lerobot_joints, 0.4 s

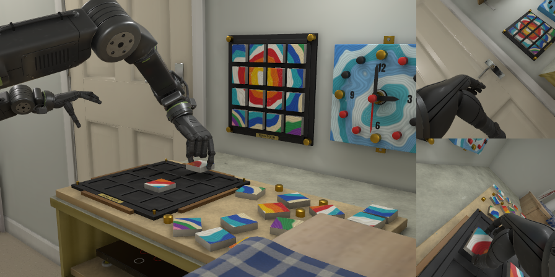R joints 110 1 -139 67 101 -81 131, 609 -125 62, 0 0 -100, 25 -97 0, 30, tips 13 11 104, 13 68 106, 5 37 53, -9 36 47, -18 35 43. L joints -21 53 22 129 21 -32 37, 500 380 130, 71 0 -71, -71 0 -71, 81, tips 13 10 103, 18 -89 104, 3 -90 105, -11 -90 102, -24 -88 86. Torso joints 629. Base. Camera 68 -1014 344, 52 83 -21, 84 -54 -1
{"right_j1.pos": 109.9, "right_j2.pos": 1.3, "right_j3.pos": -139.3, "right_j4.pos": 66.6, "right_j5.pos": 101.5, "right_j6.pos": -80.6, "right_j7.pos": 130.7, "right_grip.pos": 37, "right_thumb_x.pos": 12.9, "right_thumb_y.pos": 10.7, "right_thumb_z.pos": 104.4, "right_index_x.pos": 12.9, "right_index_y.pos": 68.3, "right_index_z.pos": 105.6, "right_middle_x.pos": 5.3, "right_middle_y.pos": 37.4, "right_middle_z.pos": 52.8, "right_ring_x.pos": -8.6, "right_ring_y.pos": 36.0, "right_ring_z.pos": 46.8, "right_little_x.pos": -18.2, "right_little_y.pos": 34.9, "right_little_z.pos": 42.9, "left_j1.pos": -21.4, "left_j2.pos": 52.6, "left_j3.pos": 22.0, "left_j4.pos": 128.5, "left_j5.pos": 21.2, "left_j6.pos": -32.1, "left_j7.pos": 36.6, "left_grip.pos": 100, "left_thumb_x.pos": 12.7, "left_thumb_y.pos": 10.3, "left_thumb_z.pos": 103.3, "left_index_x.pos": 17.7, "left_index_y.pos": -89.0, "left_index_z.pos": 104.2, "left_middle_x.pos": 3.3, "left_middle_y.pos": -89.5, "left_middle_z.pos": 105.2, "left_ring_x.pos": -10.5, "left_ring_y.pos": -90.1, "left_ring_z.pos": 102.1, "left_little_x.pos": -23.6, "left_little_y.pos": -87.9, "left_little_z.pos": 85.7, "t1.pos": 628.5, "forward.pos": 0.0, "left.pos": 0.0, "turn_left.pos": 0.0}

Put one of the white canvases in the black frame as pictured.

{"right_j1.pos": 108.3, "right_j2.pos": 1.1, "right_j3.pos": -139.7, "right_j4.pos": 66.4, "right_j5.pos": 100.5, "right_j6.pos": -79.6, "right_j7.pos": 131.3, "right_grip.pos": 18, "right_thumb_x.pos": 13.4, "right_thumb_y.pos": 23.1, "right_thumb_z.pos": 103.2, "right_index_x.pos": 13.9, "right_index_y.pos": 55.6, "right_index_z.pos": 104.3, "right_middle_x.pos": 5.3, "right_middle_y.pos": 36.9, "right_middle_z.pos": 53.5, "right_ring_x.pos": -8.9, "right_ring_y.pos": 35.4, "right_ring_z.pos": 47.3, "right_little_x.pos": -17.9, "right_little_y.pos": 34.9, "right_little_z.pos": 42.9, "left_j1.pos": -21.3, "left_j2.pos": 52.6, "left_j3.pos": 22.0, "left_j4.pos": 128.5, "left_j5.pos": 21.2, "left_j6.pos": -32.2, "left_j7.pos": 36.6, "left_grip.pos": 100, "left_thumb_x.pos": 12.7, "left_thumb_y.pos": 10.3, "left_thumb_z.pos": 103.3, "left_index_x.pos": 17.7, "left_index_y.pos": -89.0, "left_index_z.pos": 104.2, "left_middle_x.pos": 3.3, "left_middle_y.pos": -89.5, "left_middle_z.pos": 105.2, "left_ring_x.pos": -10.5, "left_ring_y.pos": -90.1, "left_ring_z.pos": 102.1, "left_little_x.pos": -23.6, "left_little_y.pos": -87.9, "left_little_z.pos": 85.7, "t1.pos": 628.5, "forward.pos": 0.0, "left.pos": 0.0, "turn_left.pos": 0.0}
